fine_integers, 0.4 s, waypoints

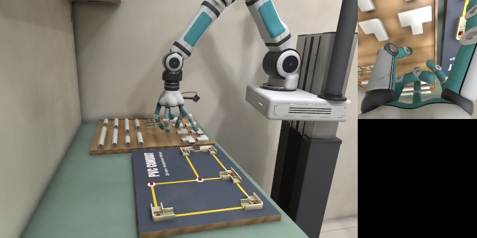R 507 102 80, 1 1 -100, 77 63 1, 45, tips 0 -31 147, 111 -36 130, 18 25 147, -18 25 147, 20 6 93. Base. Camera 468 1034 387, 1 -96 -28, -100 -1 3
50729,10217,7971,13442,28303,161,4535,0,-3070,14678,11065,-3621,12983,1802,2472,14709,-1832,2469,14680,1974,641,9314,0,0,0

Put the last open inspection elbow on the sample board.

53793,4464,8004,3497,31143,15,4536,0,-3119,14701,11158,-3652,12891,1860,2538,14714,-1849,2535,14688,1962,641,9316,-90,16,1
